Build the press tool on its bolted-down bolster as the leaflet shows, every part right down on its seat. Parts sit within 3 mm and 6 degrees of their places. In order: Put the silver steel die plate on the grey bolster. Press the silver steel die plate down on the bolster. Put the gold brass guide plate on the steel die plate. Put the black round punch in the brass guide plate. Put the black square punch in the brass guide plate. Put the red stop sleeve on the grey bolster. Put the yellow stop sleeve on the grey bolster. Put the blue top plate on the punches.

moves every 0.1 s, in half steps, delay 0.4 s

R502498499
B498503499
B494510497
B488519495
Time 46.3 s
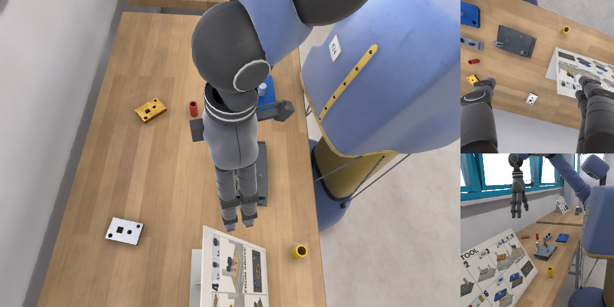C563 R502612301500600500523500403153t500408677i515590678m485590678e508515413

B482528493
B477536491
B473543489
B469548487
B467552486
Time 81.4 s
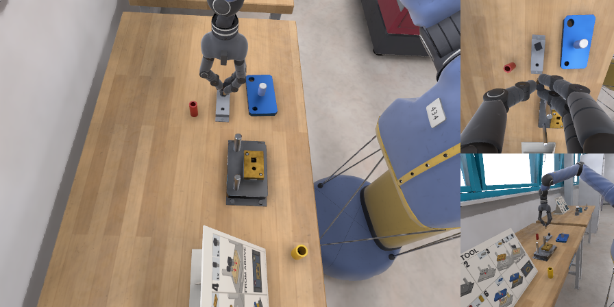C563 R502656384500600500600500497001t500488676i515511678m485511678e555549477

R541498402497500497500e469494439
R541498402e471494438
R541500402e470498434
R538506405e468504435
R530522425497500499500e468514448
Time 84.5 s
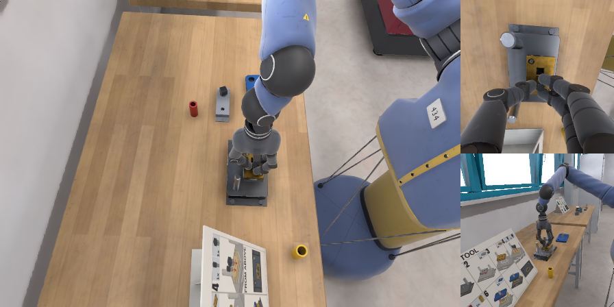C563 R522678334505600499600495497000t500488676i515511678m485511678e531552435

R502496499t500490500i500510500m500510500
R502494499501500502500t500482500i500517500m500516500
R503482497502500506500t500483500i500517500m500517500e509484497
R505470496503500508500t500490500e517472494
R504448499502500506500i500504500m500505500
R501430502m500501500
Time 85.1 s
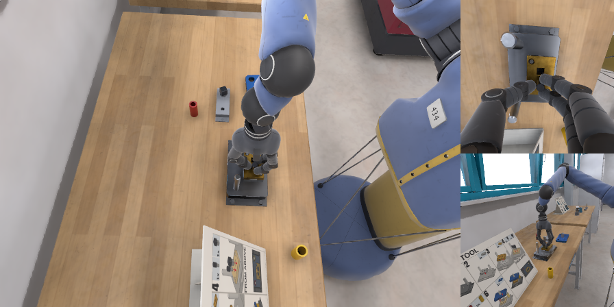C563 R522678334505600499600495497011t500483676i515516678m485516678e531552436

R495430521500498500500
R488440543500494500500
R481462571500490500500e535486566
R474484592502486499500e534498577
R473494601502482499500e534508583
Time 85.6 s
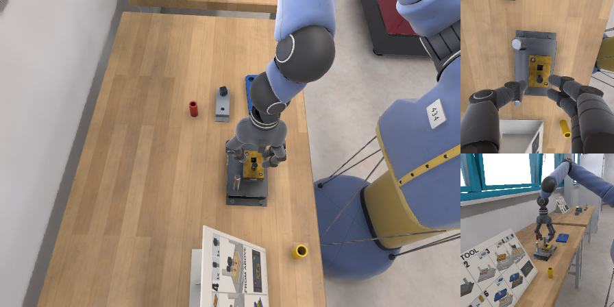C563 R522665335500600500600500498038t500469676i515530678m485529678e536545436

R473498601502482499500e534514583
R472500599503482501500e533516579
R473504601503482501500e534520575
R473510601502482499500e533524573
R472516599502482499500e530528570
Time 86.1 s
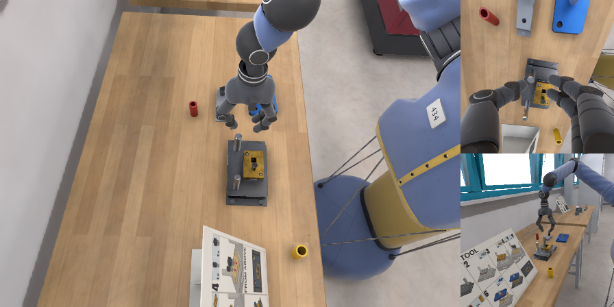C563 R515659358501600500599499511038t500469676i515530678m485529678e546542455

R473524597503482501500e528530564
R475534594503482501500e524534561
R478544585503482501500e517538553
R481550571503486501500e511538543
R490546542503492501500e501532525
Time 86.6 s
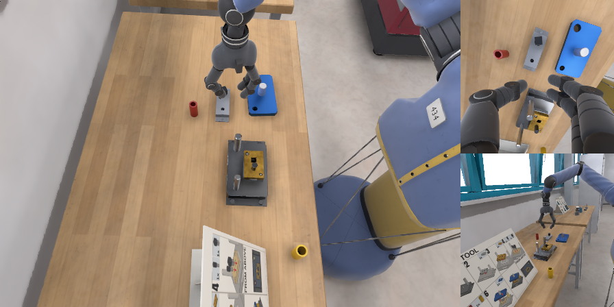C563 R506662386501600499596499528038t500469676i515529678m485529678e556548477

R496534518501496502500e497524514
R501516504
hold
hold
hold
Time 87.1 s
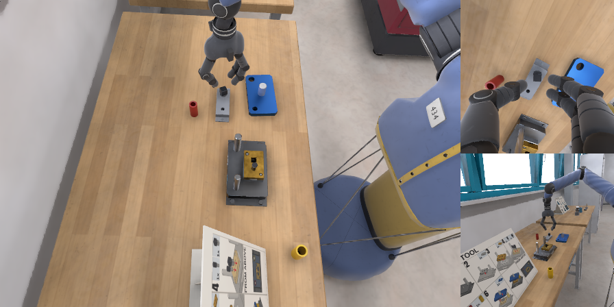C563 R501675404501600500592499539038t500469676i515529678m485529678e560557489

R499512496503498501500t500503500i500496500m500496500
R499526496t500504500i500495500
R499532496t500504500m500496500
R501530497t500504500i500495500m500496500
R504524499t500504500i500495500m500496500
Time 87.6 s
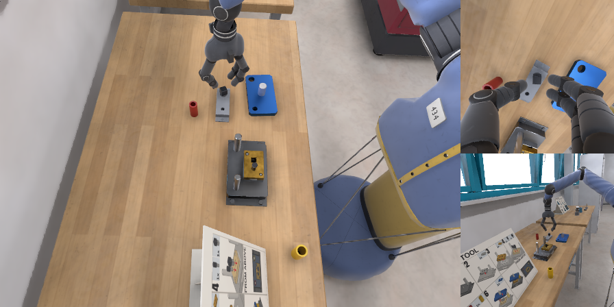C563 R501676405500600500592500540038t500469676i515529678m485529678e560558490

R504516499t500504500i500495500m500496500
Rt500504500i500495500m500496500
R501500497t500504500i500495500m500496500
Rt500504500i500495500m500496500
Rt500504500i500499500m500496500
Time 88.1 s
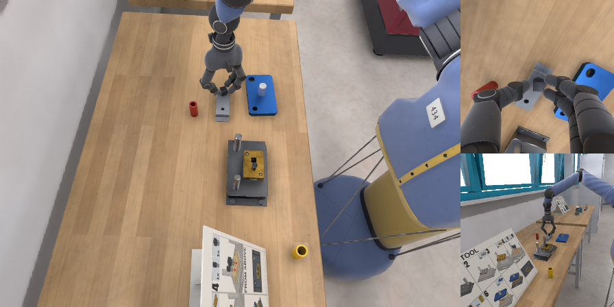C563 R501685405500600501591500541024t500476676i515522678m485523678e556562489

Rt500501500i500498500m500499500
Rt500505498i500495498m500496498
Rt500509496i500491497m500493497
R502496499t500507497i500493497m500494498
R502490499t500507498m500494498
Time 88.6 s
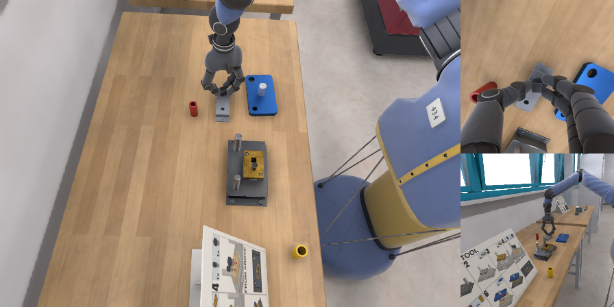C563 R500686405500600501591500541016t500480677i515518678m485519678e556563489

R503482497t500507498
R503472497i500494498
R503464497m500493498e511484500
R501460497t500508497i500493498e513480500
R501458497t500509496m500492497
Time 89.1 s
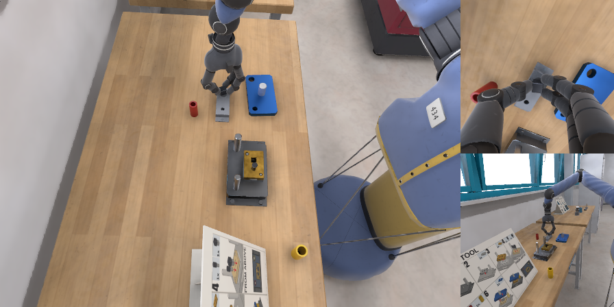C563 R500685405500600501591500541014t500481676i515516678m485518678e556563489

R501468497t500511496i500492497m500491497
R502478499
Rt500510496
hold
Ri500497499m500489496
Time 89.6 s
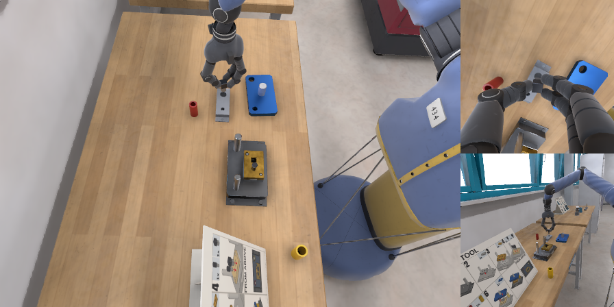C563 R500676404500600500591500541013t500482676i515516678m485518678e559558489

hold
R503494497
R502480495
R505462490500502500500
R511442472500504500500
R516430451500506500500e506462476
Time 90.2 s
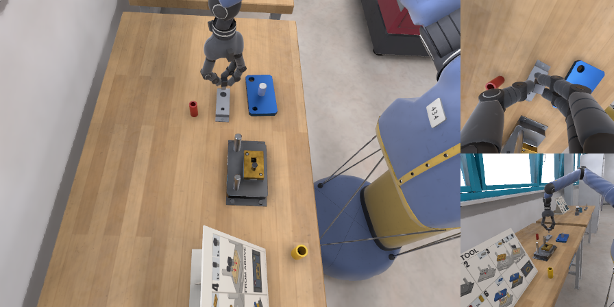C563 R501674405500600501591500541008t500484675i515510676m485518678e560557489

R523436430500508500500e497460463
R529448415500508500500e485466454
R532464407499508498500i500499500m500488495e477472449
R533472403499510498500e473476444
R535482402499510498500e469480439
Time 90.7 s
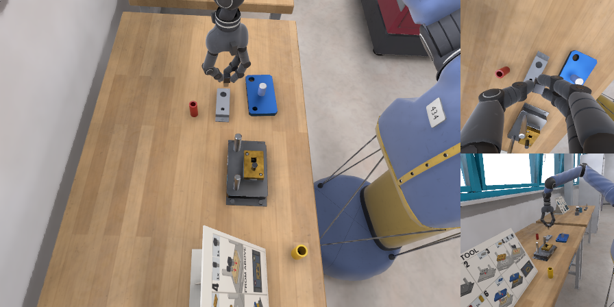C563 R503661397500600500593500537008t500484675i515510676m485518678e561551486

R534486400499508496500e465484434
R533492399500508494500e460490431
R534496400500510494500e462494431
R534500400498510494500e462498431
R534506405498508494500e463504433
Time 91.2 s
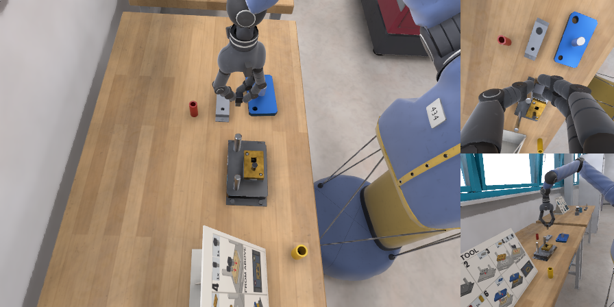C563 R512654372500600501596499529008t500484675i515510676m485518678e556542469

R526522425499506496500e463514445
R520540448e465526462
R511552472e468534482
R505558492e470538494
R502546499e477530502
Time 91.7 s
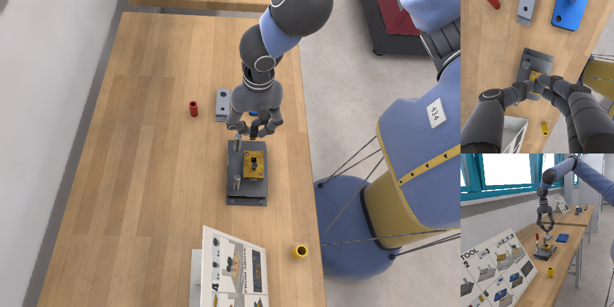C563 R521655346506600501598494521008t500484675i515510676m485518678e546538448

R502528499e486520503
R503516497
R503514497
hold
hold
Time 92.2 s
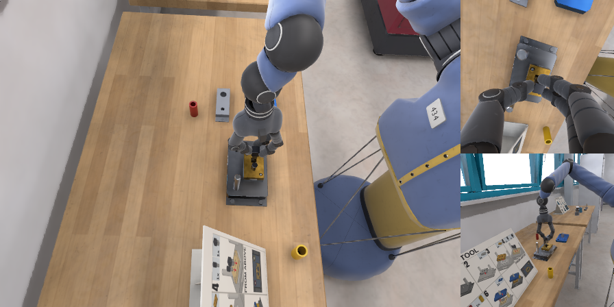C563 R522668341506600501598494520008t500484675i515510676m485518678e538545441

R502496499
hold
hold
R504500499502498499500
R504504499504496499500
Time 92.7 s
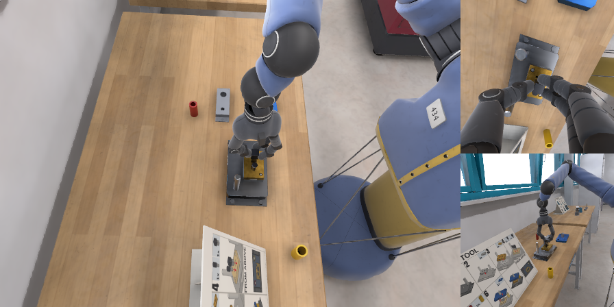C563 R522671340506600500598494520008t500484675i515510676m485518678e536547441

R504506499
R504506499t500508497i500500501m500487495
R502508499
R502512499
R504514499
R503516497
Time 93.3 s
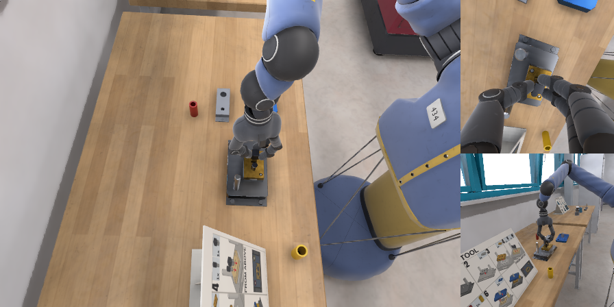C563 R523672341507600502597493522008t500484675i515510676m485518678e535547439

R501516497
R502512499
R502504499500500500500
R504500499
hold
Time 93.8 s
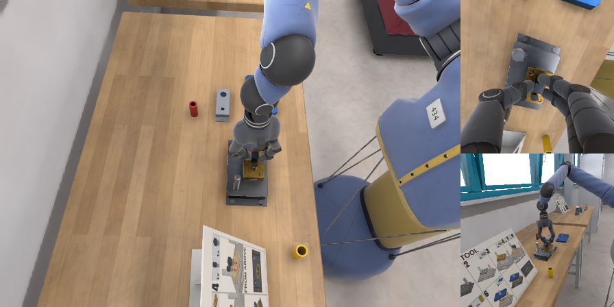C563 R523676341507600502597493522008t500484675i515510677m485518678e534550439

hold
Rt500506498m500490496
R502498499t500502499m500497499
R502496499t500499500i500501500m500501500
R504494499t500498500i500502500m500502500
R504486499498500507500t500497500i500504500m500503500
R504474499497500514500t500496500i500505500m500504500e518480515
R504454499498500511500t500488501i500516501m500511500e524470515
R502440499i500516501m500508500e526470514
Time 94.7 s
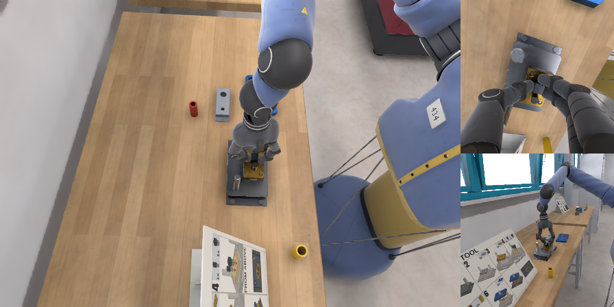C563 R523678341507600502597493522010t500483675i515510677m485519678e533551439

R492432507e529470521
R480436520500502500500e529476528
R462454542500506500500t500499500e523490541
R447476560500508500500e518506549
R436490570500510500500e514514550
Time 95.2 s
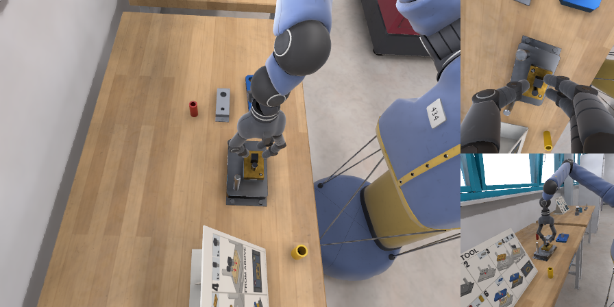C563 R523669341500600500598500522033t500472676i515524678m485529678e538545442

R433496573502512499500e513516546
R433500573502512499500e509518542
R435504573503510501500e506520540
R435508573501510504500e505520537
R435514573501512502500e503524533
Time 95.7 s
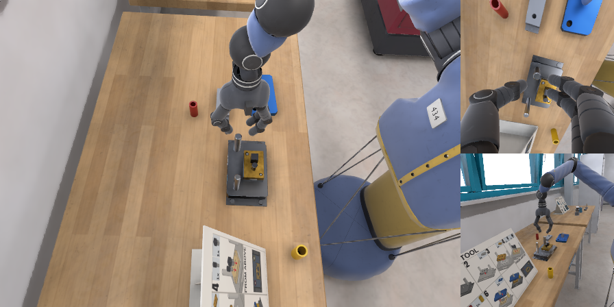C563 R510659354500600499599500517038t500469676i515530678m485530678e545542453

R437524572503512501500e497528527
R440536569503512501500e492532524
R447544560503510501500
R458546547501508504500
R476542528
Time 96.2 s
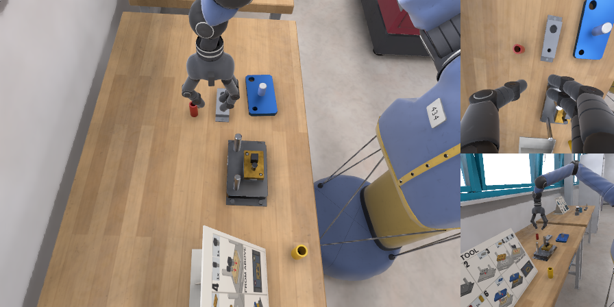C563 R491661374501600499600499506038t500469676i515530678m485530678e547547464

R491530512
R498516501
hold
hold
hold
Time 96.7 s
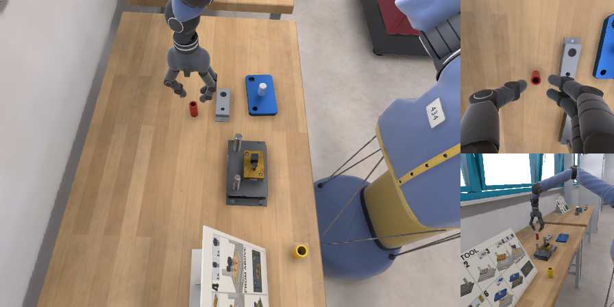C563 R478673389501600500600499498039t500469676i515530678m485530678e545556470

R501510491500502500500t500505500i500495500m500495500
R500524483
R499530485t500505500m500495500
R501530496t500505500i500495500m500495500e487514492
R502524499t500505500m500495500e492512496
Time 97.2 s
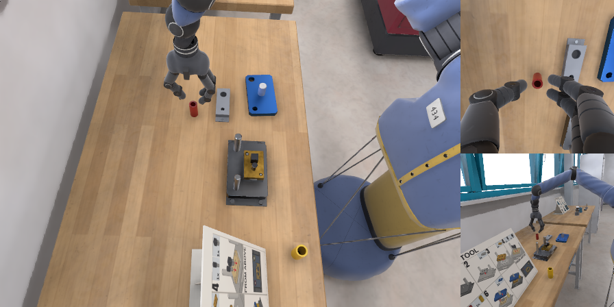C563 R477675390500600500600500498039t500469676i515530678m485530678e544557470

R504514499501500502500t500505500i500495500m500495500e494512500
Rt500505500i500495500m500495500
Rt500499500i500495500m500495500
Rt500499500i500495500m500499500
Rt500506498i500497499m500497499
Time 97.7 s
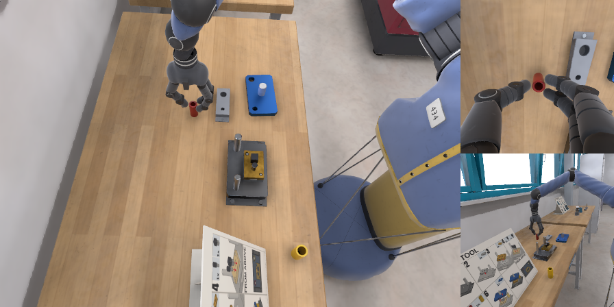C563 R477683387501600500600499497023t500477676i515522678m485522678e541560468

Rt500513495i500495497m500494497
Rm500493497
R501498497t500510496i500494497
Ri500492498m500492498
R504490499
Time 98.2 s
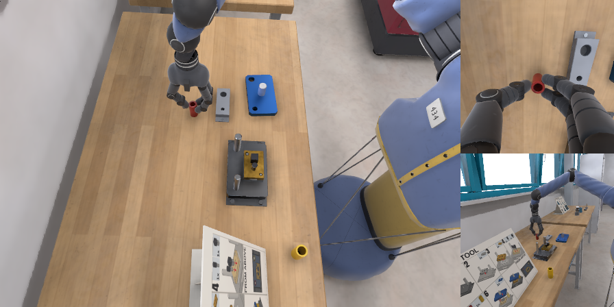C563 R477684387500600500600500497018t500478677i515518678m485519678e541561468

R504482499t500510497
R502466499i500492497m500492497
R501454497m500491497
R501450497t500511496i500491497
R503458497t500513495i500490496m500490496
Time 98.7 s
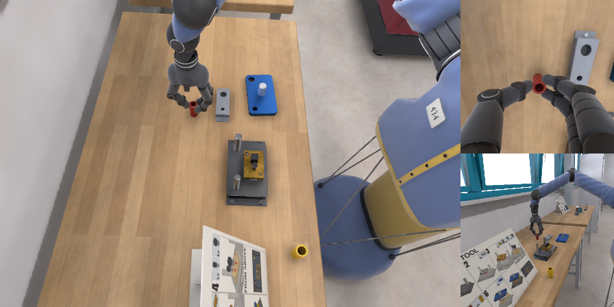C563 R477684387500600500600500497015t500481676i515518678m485518678e541561468

R501474497m500489496
R501488497
Rt500513495
hold
R501494497
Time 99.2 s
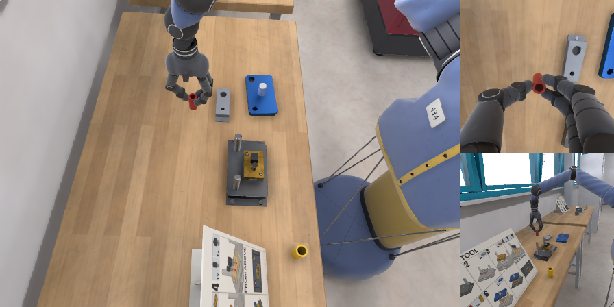C563 R477674387500600500600500497015t500481676i515518678m485518678e543556468

R502478495
R507458489e508480493
R518438468500498500500e510468481
R529426445e508462469
R537430427e501466461
R541442415e494470455
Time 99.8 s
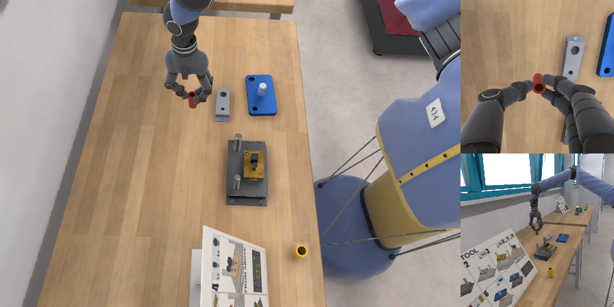C563 R477671387500600500600500497014t500481676i515518678m485518678e544555468

R547460406499500498500e490476448
R549470401e487482445
R549480401499500496500e482488445
R551486401e479492442
R551490401e478496440
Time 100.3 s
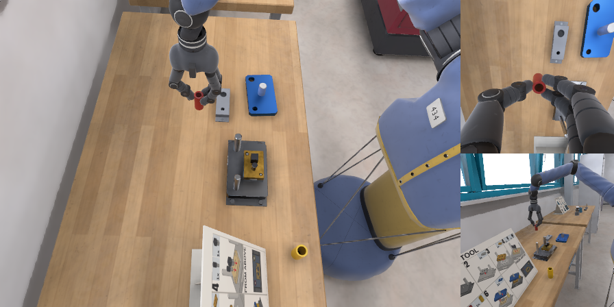C563 R485655372499600500600501498014t500481676i515518678m485518678e546545459

R550494399e477498438
R551496401497500497500e477500436
R549496406e479502437
R540500422e483504447
R530504442499500498500e484508461
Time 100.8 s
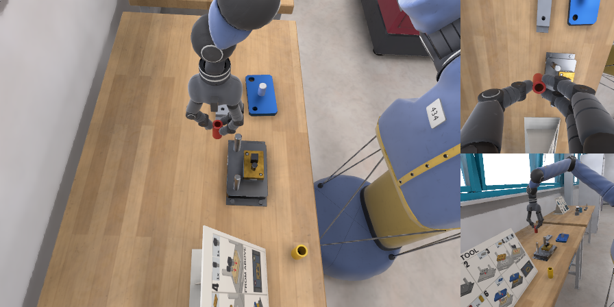C563 R498650345501600500600499498014t500481676i515518678m485518678e542540442

R517512470e485514482
R507520491e487518498
R502520499e489516504
R501514497e491512503
R503508497e494508502
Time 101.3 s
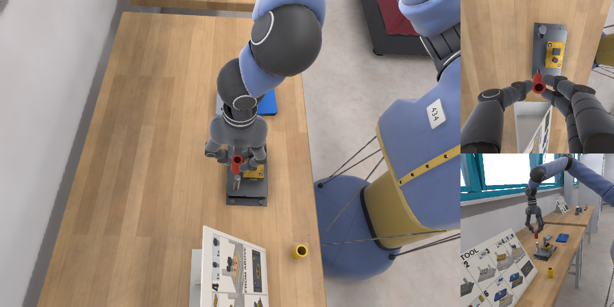C563 R509651323502600500600498498014t500481676i515518678m485518678e538539425

hold
hold
hold
R503500501498500501500
R504504501
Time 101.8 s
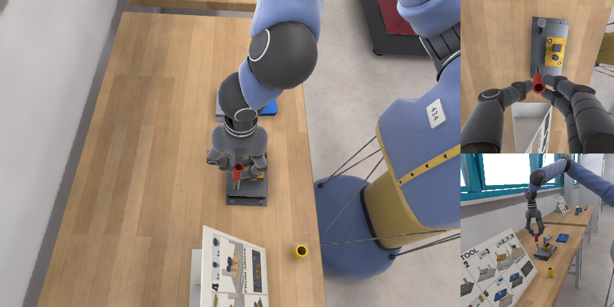C563 R510656322503600500600497498014t500481676i515518678m485518678e535542424

R504504501
R501504497
R501508497
R501512497
R502524499
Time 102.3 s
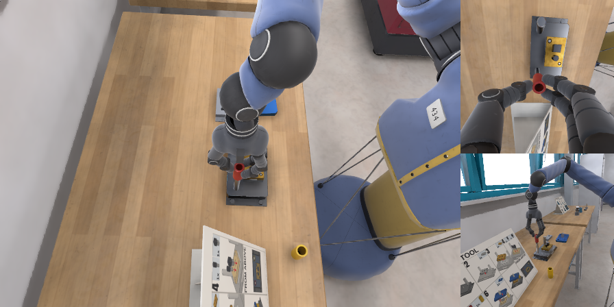C563 R510657322503600499600497498014t500481676i515518678m485518678e535542426

R504538499
R504552499
R502560499e477534496
R502554499e480530497
R504542499e482528498
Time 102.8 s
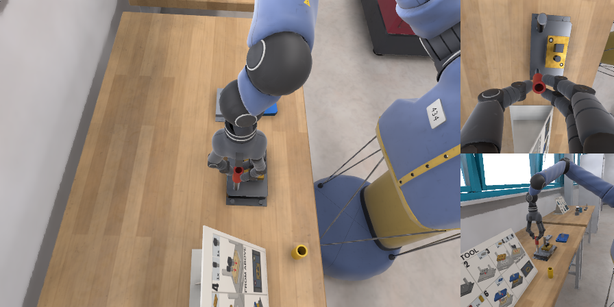C563 R510662322503600499600497498014t500481676i515518678m485518678e533545426

R504528499e487522500
R504518499e491516499
R502506499e496510499
Re498506501
hold
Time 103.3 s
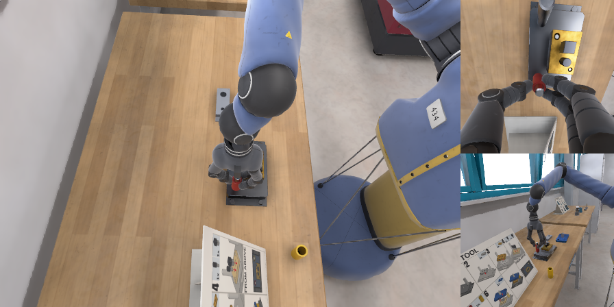C563 R510676322503600499600497498014t500482676i515518678m485518678e528553424

hold
Rt500510497i500492498m500492497
Rt500503499i500497499m500497499
R502496499t500499500i500501500m500501500
R502494499t500498500i500502500m500502500
R503484497501500504500t500497500i500503500m500503500
R503470497502500506500t500496500i500504500m500504500
R503446497t500488500i500512500m500512500
R507428495i500510500m500510500e524460502
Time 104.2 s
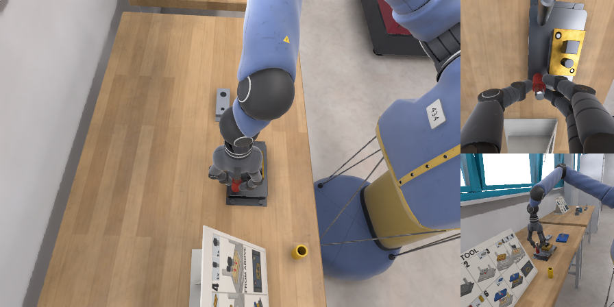C563 R510678322503600499600497498016t500480676i515519678m485519678e527554424

R522428485
R543442472
R566464455
R586484443
R593496439e500490447
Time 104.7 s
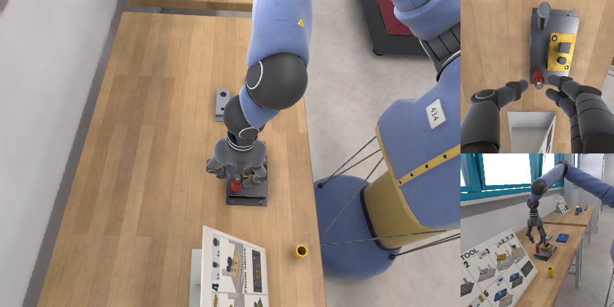C563 R511667322500600499600500498038t500469677i515529678m485530678e531547424

R592500437e502490440
R588502432
R583510425
R568522418
R550534414e490520408
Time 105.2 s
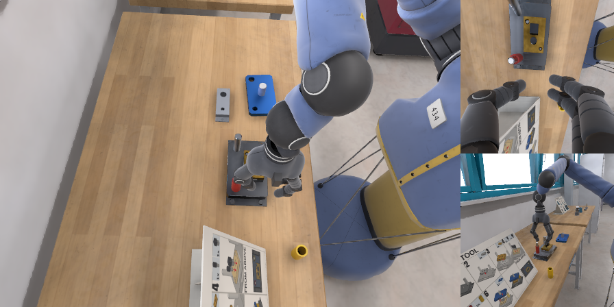C563 R529659310500600500600500498043t500467677i515532678m485532678e534541415

R533544416
R518552427
R508548452498500501500
R503536480
R502518493
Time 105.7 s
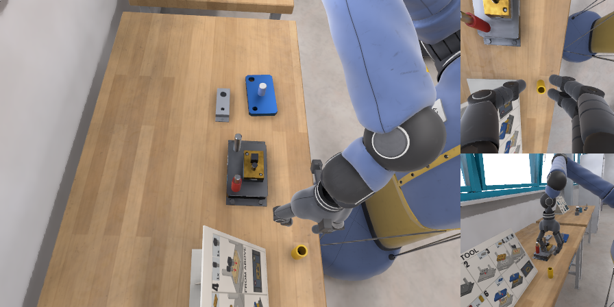C563 R549664289500600500600500498043t500467677i515532678m485532678e533542391

hold
hold
hold
R499512503t500504500i500496500m500495500
R498528505t500505500i500495500m500494500
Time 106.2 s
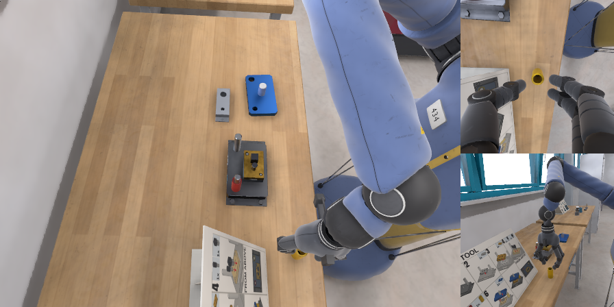C563 R551675278500600500600500498043t500467677i515532678m485532678e530549378

R499534503t500505500i500495500
R502532499t500505500i500495500m500494500e492516490
R504526499t500505500i500495500m500494500e496512489
R504518499t500505500i500495500m500494500e494512494
Rt500505500i500495500m500494500e495510498
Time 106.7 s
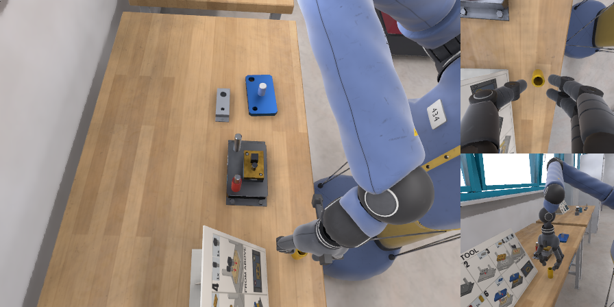C563 R551678279500600500600500498036t500470677i515529678m485528678e529551378

Rt500505500i500495500m500499500
Rt500501500i500499500m500498499
Rt500506497i500496498m500494497
Rt500511495i500492496m500489496
Rt500510496i500493497m500491497
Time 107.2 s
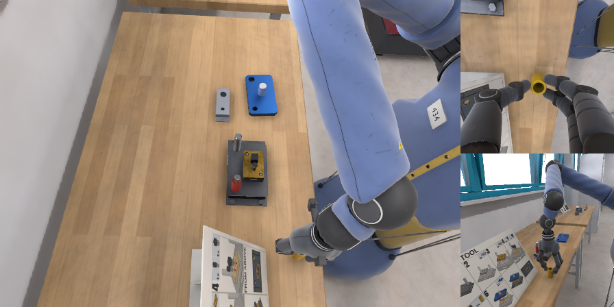C563 R551684279500600500600500498022t500477677i515522678m485521679e528554376

Ri500493498
hold
R502492499
R502482499
R502468499
R504456499
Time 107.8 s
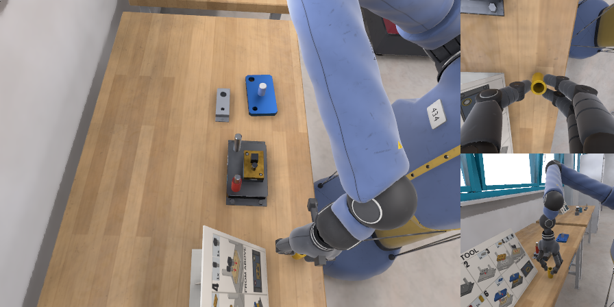C563 R550684279500600500600500498020t500478676i515521678m485520678e527554376

R503452497t500510497i500492498
R501456497t500511496i500491497m500490497
R502474499t500513495i500490496m500489496
Rm500488496
hold
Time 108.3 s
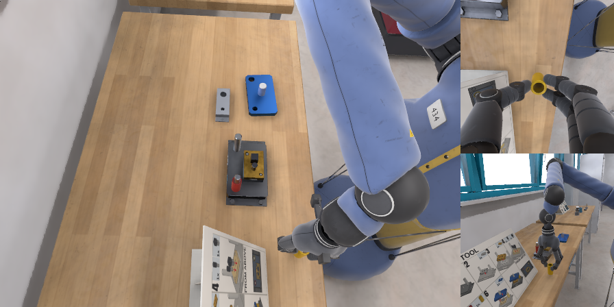C563 R551677279500600499600500498020t500478676i515521678m485520678e529551378

R501498497i500490497
R501494497
R503478501
R503458508503500501500
R499438528e520462537
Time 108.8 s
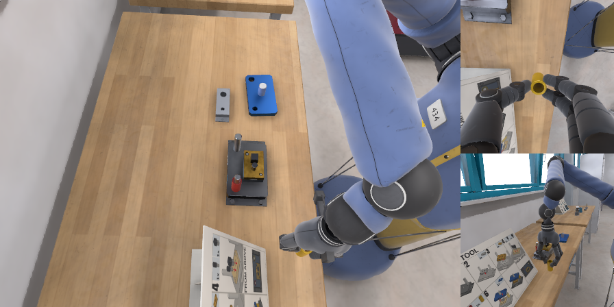C563 R550673279500600500600500498019t500479676i515520677m485520678e531548380

R495426551e522456566
R487428575e518462591
R478442587e513474602
R466460593e512484604
R456474595e510494603
